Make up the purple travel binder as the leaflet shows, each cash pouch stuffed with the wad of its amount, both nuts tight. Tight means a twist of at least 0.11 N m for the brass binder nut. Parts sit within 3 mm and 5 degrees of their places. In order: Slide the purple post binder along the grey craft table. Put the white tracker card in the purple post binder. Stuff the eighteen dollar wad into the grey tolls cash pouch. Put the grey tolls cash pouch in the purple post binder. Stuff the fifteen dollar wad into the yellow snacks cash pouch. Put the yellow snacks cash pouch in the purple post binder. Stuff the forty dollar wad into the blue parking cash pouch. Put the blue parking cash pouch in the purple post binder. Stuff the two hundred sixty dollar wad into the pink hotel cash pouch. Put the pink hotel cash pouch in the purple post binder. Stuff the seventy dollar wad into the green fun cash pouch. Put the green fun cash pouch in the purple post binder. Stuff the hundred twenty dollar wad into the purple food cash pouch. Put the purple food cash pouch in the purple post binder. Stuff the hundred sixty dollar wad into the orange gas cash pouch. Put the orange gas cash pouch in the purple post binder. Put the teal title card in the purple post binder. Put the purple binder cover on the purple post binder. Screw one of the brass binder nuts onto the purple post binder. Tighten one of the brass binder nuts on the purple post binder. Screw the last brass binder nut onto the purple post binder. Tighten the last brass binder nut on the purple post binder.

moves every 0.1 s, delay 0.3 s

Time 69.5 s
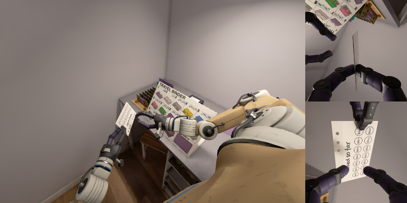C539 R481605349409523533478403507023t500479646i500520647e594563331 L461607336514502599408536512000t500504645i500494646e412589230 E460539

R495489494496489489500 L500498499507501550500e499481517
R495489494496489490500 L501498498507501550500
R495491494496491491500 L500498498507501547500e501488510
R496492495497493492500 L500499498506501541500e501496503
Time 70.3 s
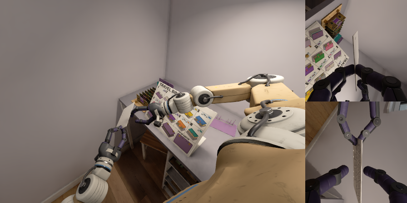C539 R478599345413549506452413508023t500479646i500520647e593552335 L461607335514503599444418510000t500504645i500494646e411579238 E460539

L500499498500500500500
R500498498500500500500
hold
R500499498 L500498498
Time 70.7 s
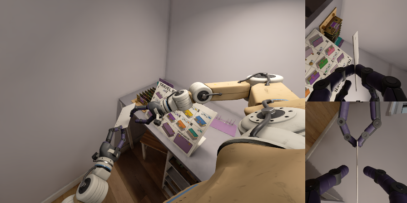C539 R477599345414550505450414508023t500479646i500520647e592551336 L461607335514502599451413509000t500504645i500494646e411579238 E460539

Li500543465
hold
R498499498t500504500i500495500
R494501498501499500500
R490503499502498500500t500504500i500495500
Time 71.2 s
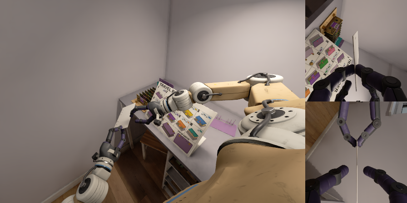C539 R477599345414550505450414508023t500479646i500520647e593552336 L461607335514502599451413509000t500504645i500494646e411579238 E460539

R487505499502497499500t500504500i500495500
R487505499502498499500t500504500i500495500
R489504499t500504500i500495500
R493502498t500504500i500495500
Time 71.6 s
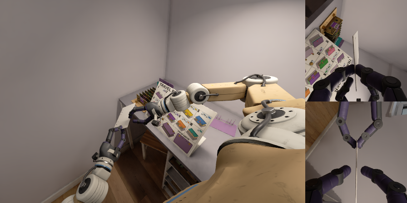C539 R474601345414550503450414505013t500484646i500514647e589554337 L461607335514502599451413509000t500504645i500494646e411579238 E460539

Rt500504500i500495500
Rt500504500i500495500
R500499498t500504500i500495500
Rt500504500i500499499
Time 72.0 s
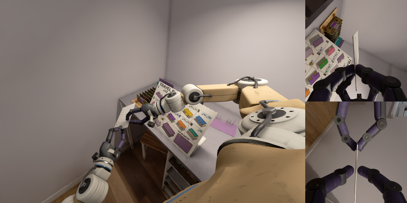C539 R471602345414551503450414504002t500489646i500509647e586557338 L461607335514502599451413509000t500504645i500494646e411579238 E460539

Rt500505497i500490495
Rt500517490i500472483
Rt500527482i500459469 Lt500485492i500525486
Rt500529480i500458465 Lt500501500i500501500
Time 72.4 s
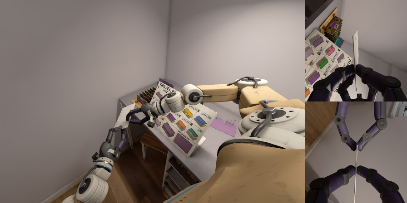C539 R471603345414551503450414504000t500493646i500507647e586557338 L461607335514502599451413509000t500504645i500494646e411579238 E460539

Ri500458466 Lt500502500i500498500
Lt500504500i500496500
Rt500528481 Lt500510500i500490500
Lt500514500i500487499
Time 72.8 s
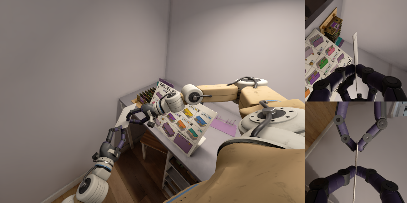C539 R471602345414550503450414504000t500494644i500505646e586557338 L461607335514502599451413509000t500507646i500492647e411579238 E460539

Lt500510501
Li500495500
hold
Li500501501
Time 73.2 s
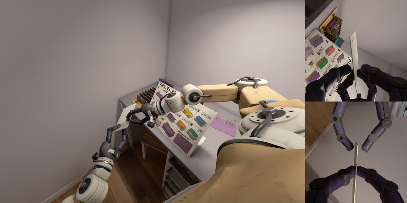C539 R471603345414551503450414504000t500494644i500505646e586557338 L461607335514502599451413509022t500519646i500481646e411579238 E460539

R501497502 L500498496
R502496507 L499498493i500501500
R508491512501500499500 L498498489
R516481516502500499500 L498499483
R525469521504500497500 L498498482e492506490
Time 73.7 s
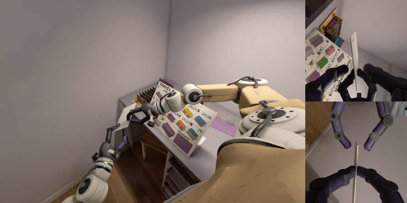C539 R471602347414551503449414504000t500494644i500505646e586556338 L461607334514502599451413509024t500520646i500480647e411579238 E460539

R534461524505500496500 L498498486e494508489
R541458527506501495500 L499498491e497506493
R546458528507502494500
R549462526507502493500
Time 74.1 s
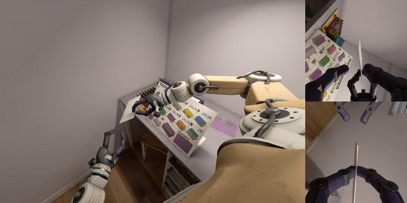C539 R481591356416553506446416500000t500494644i500505646e593547336 L460607329514503599451413509023t500520646i500480647e408581234 E460539

R552465525508503493500
R555469523508505492500
R558473519509506490500
R562478517509507489500 L499498497500500497500
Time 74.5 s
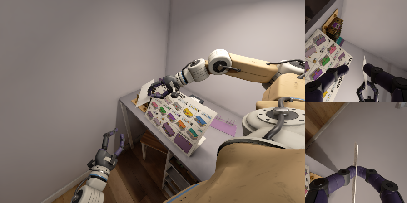C539 R502576368421559515439421493000t500494644i500505646e604537327 L460607328514502599451413509023t500520646i500480647e407582233 E460539

R563484515509507488500e516489476 L500498496499500492500
R564489513509508487500e514491476 L500499495497500482500
R566494511509509486500 L499499494496500470500
R566500508508510484500 L499499491495500461500
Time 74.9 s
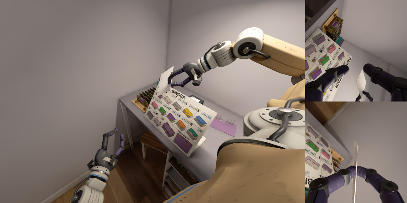C539 R527567377432567530428431490000t500494644i500505646e612531316 L460607328514502599446416510023t500520646i500480647e407582233 E460539

R566506505507510483500 L500499490494500454500
R565511502507510482500 L500499489494499451500
R564516500506510481500 L500499489494499450500e503515484
R563520499505510479500 L501499489494500449500e503513485
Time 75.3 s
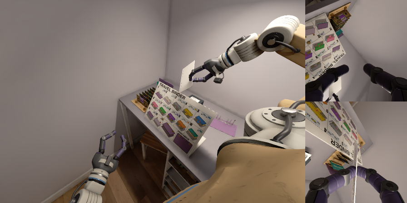C539 R554568382452575546414449494000t500494644i500505646e617526304 L460607325515502599412455514023t500520646i500480647e406588227 E460539

R561525498504510478500 L500500490493500450500
R559529496503509477500 L499499490493500450500
R556532494503508476500 L499499490493500451500
R554537493502507473500 L500499490493500450500e504511484
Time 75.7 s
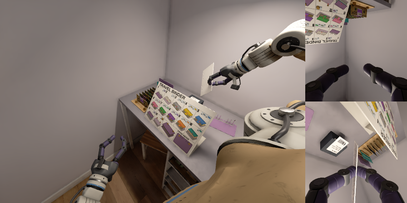C539 R582577383481580556403475504000t500494644i500505646e619522295 L460607322515500599405527514023t500520646i500480647e407594220 E460539

R551542492500506471500 L500499490493500450500e505510485
R546545491499504469500 L500499490493500452500e505510486
R542549491498501466500 L500499491493500455500e505509486
R536550490498499465500 L500498493495500465500
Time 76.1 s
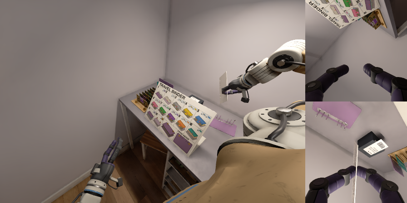C539 R605592381516580558401510513000t500494644i500505646e619521294 L460607318515500599446584508023t500520646i500480647e409598213 E460539

R529550490497496465500 L500499494497500476500
R521548491496493465500 L500499496499500487500
R515546491496491465500 L500499498500500495500
R510545491496489466500 L500499498
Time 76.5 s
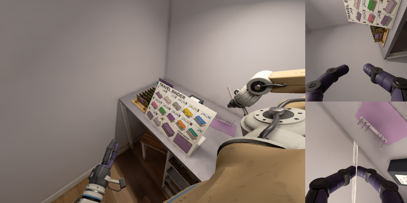C539 R622613378551565557417555510000t500494644i500505646e615527308 L460607315515500599495600500023t500520646i500480647e410601207 E460539

R505542491496487467500 L500499498500500500500
R501538492496485469500
R497533493496485472500
R495525495497487478500
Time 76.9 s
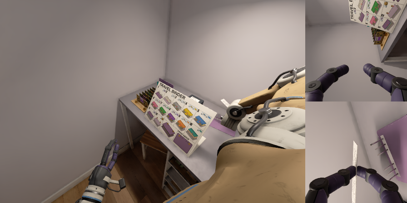C539 R628631375567539563453588495000t500494644i500505646e604545326 L460607315515500599500600500023t500520646i500480647e411602206 E460539

R496518496497490485500
R497509497498494492500
R498503498
R499499498500500499500
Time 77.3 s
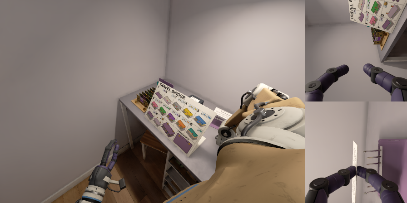C539 R627642374564521574485598485000t500494644i500505646e594563331 L460607315515500599500600500023t500520646i500480647e411602206 E460539

hold
hold
hold
hold
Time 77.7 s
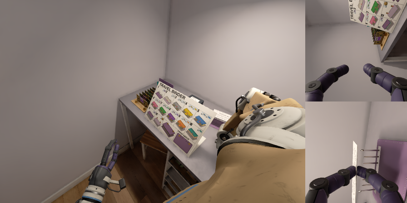C539 R626643374564520575488598484000t500494644i500505646e593565331 L460607315515500599500600500023t500520646i500480647e411602207 E460539

R500500499499500501500
R500501500497500503500
R500502501496500504500
R500503501496500505500
R501503500497500503500
R501503499498500502500
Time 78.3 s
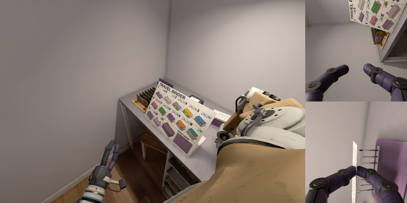C539 R626644374563524574485597481000t500494644i500505646e592563332 L460607315515500599500600500023t500520646i500480647e411602207 E460539

R500504499
R500505499499500501500
R500508499498500501500
R500511499496500503500
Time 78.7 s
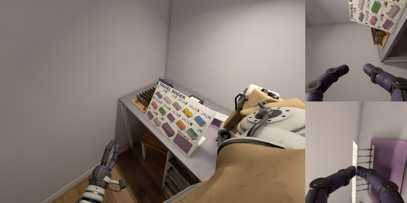C539 R627646375562529573482596477000t500494644i500505646e591562333 L460607315515500599500600500023t500520646i500480647e411602207 E460539

R500511499493500505500
R500509499491500507500e505489501
R501509499489500508500e511484498
R501509499487500510500e514482496 L500498498
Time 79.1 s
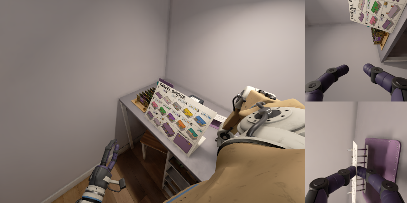C539 R627651375561534572479594473000t500494644i500505646e590563334 L460607315515500599500600500023t500520646i500480647e411602206 E460539

R500509499487500510500e514484494
R499508499488500510500e513487493
R500505499491499507500t500527483i500458465e509492495
R500503500494499505500e507495496
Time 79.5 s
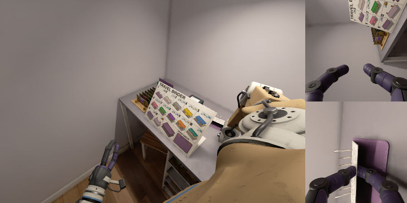C539 R627656375556552564468585459000t500494644i500505646e595557332 L460607315515500599500600500023t500520646i500480647e411602206 E460539

Rt500526484i500457464
R500500499
hold
hold
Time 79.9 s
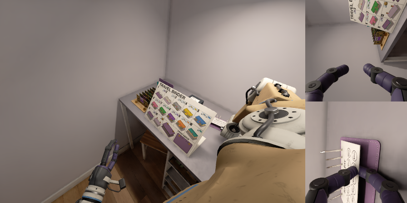C539 R627658376551564558461577449000t500495644i500505646e598554331 L460607315515500599500600500023t500520646i500480647e411602207 E460539

R501499500t500520488i500465475
R501498501t500507497i500487494
R502497501t500499500i500501500
R502496501t500497500i500503500
R502495501t500495500i500504499
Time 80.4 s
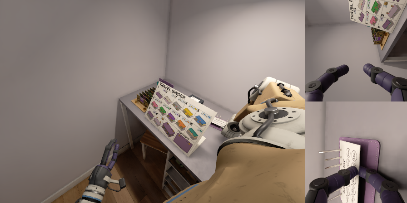C539 R627658376550564558461577449000t500495644i500506647e599553331 L460607315515500599500600500023t500520646i500480647e411602207 E460539

R501495500t500487501i500511499
R498496496t500487502i500511499e504499496
R495496491t500493502i500507500
R492493487t500499501i500506501
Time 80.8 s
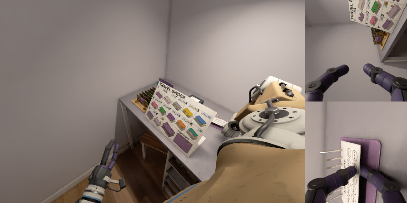C539 R627657377550564558461577449003t500491644i500510647e599552330 L460607315515500599500600500023t500520646i500480647e411602207 E460539

R491490487i500502501
R492489489i500500501
R495490492i500499500
R497493496
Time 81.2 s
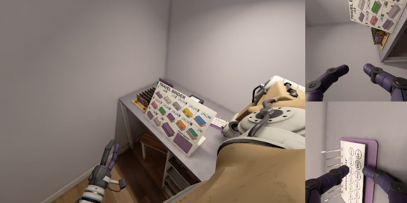C539 R625656373550564558461577449021t500481646i500519646e602550328 L460607315515500599500600500023t500520646i500480647e411602207 E460539

hold
hold
hold
R499495497500500503500t500498500i500502500
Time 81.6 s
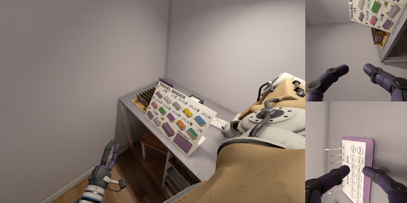C539 R623653371550564558461577449020t500482646i500518647e603548327 L460607315515500599500600500023t500520646i500480647e411602207 E460539

R498489496500500507500
R496477496500499515500
R492465497499498521500
R488453502496497523500
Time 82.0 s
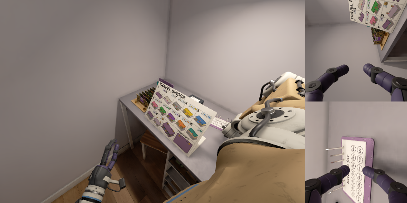C539 R623651370547566558458575449022t500480646i500519647e605546325 L460607315515500599500600500023t500520646i500480647e411602206 E460539

R484446509492496523500
R480456517489497519500
R479473523487498514500
R483489521489500509500
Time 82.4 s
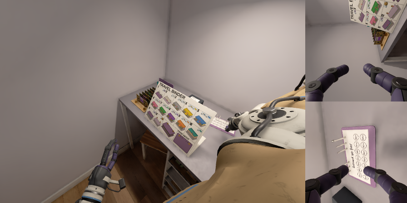C539 R617635372523581554439556443024t500479646i500520647e615528309 L460607315515500599500600500023t500520646i500480647e410602207 E460539

R489498513493501505500
R494500505
R498498500500500501500
hold
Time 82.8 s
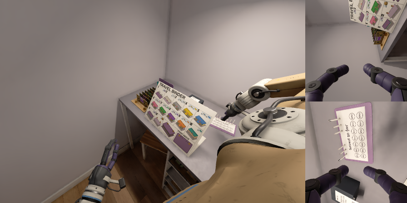C539 R610629379510590542433538436024t500479646i500520647e614527310 L460607315515500599500600500023t500520646i500480647e411602206 E460539

hold
hold
hold
hold
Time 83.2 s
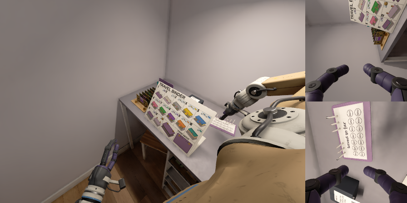C539 R610629380509590542433537436024t500479646i500520647e614527311 L460607315515500599500600500023t500520646i500480647e410602207 E460539

R500498499
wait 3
B501500500
B505499500
B510498500
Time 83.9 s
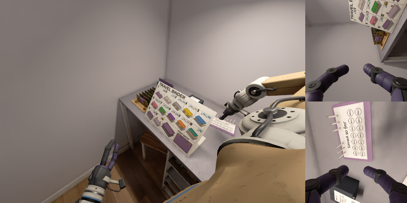C539 R610629380510590542433537436024t500479646i500520647e614527311 L460607315515500599500600500023t500520646i500480647e410602207 E460539

B515496500
R498499500 B520495500
B525494499
B531493499
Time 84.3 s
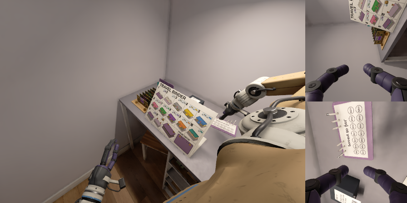C539 R610629381509590542433537436024t500479646i500520647e613527312 L460607316515500599500600500023t500520646i500480647e410602208 E460539

B535492500
B539491500
B542490499
B546489499
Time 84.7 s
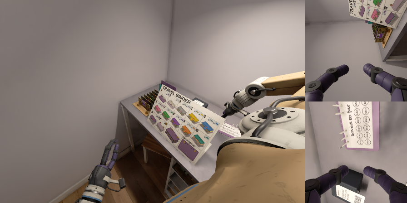C539 R609629380509590542433537436024t500479646i500520647e613527312 L460607315515500599500600500023t500520646i500480647e410602207 E460539

B548489500
B550488500
B551488499
B553488499
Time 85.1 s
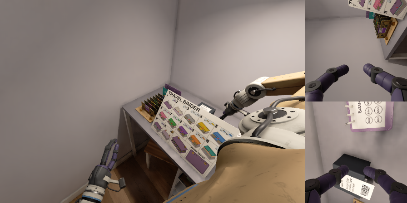C539 R609629380509590542433537436024t500479646i500520647e613527311 L460607315515500599500600500023t500520646i500480647e410602207 E460539

B554487499
B553487499
B552488500
B551488500
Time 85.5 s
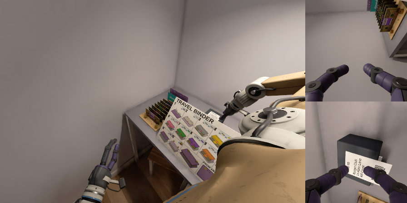C539 R609629380510590542433537436024t500479646i500520647e614527311 L460607315515500599500600500023t500520646i500480647e410602207 E460539

B550488499
B546489499
B544490500
B539491500
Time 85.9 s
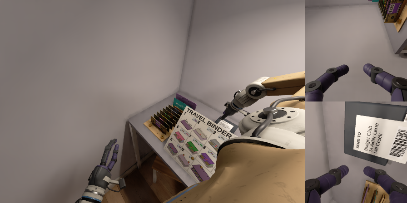C539 R610629380510590542433537436024t500479646i500520647e614527310 L460607315515500599500600500023t500520646i500480647e411602206 E460539

B535492499
B532493499
B527494500
B522495500
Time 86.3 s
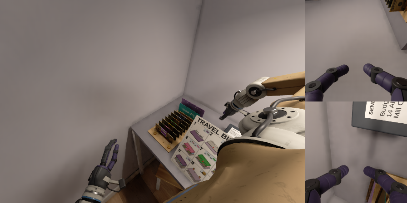C539 R610629380510590542433537436024t500479646i500520647e614527310 L460607315515500599500600500023t500520646i500480647e411602206 E460539

B517496500
B511497500
B506498500
hold
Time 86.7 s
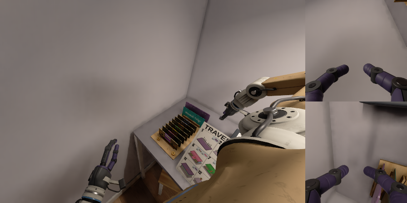C539 R610629380510590542433537436024t500479646i500520647e614527310 L460607315515500599500600500023t500520646i500480647e411602206 E460539

hold
hold
hold
R499498499
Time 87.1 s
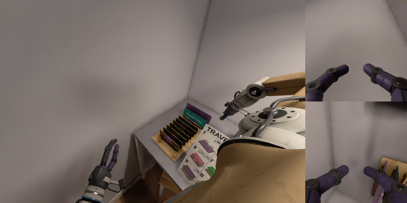C539 R610629380509590542433537436024t500479646i500520647e614527311 L460607315515500599500600500023t500520646i500480647e410602206 E460539

R495496496
R490494493499500501500
R479491488498499503500
R468489484498499504500
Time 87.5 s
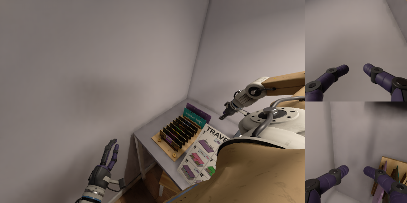C539 R609629380510590542433537436024t500479646i500520647e614527311 L460607315515500599500600500023t500520646i500480647e410602206 E460539

R456490481497500507500
R447494482495501510500
R443505489494501513500
R444515498493502513500
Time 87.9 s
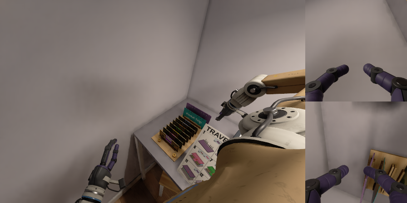C539 R596625374504592539431531434024t500479646i500520647e614525309 L460607315515500599500600500023t500520646i500480647e410602207 E460539

R442520504492503512500
R445519507492502509500
R450515507493501506500
R459510505494501503500
